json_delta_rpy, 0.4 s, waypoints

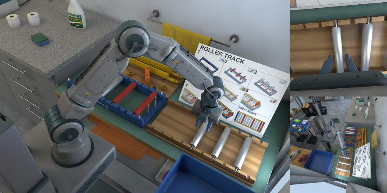R 451 -377 75, 0 1 -100, 2 -100 -1, 36. Base. Camera -247 -539 912, 59 39 -70, 56 -83 1

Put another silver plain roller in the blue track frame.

{"arm": {"position": {"x": 0.4, "y": 0.8, "z": -39.0}, "rotation": {"roll": -0.6, "pitch": 0.0, "yaw": 0.0}}}
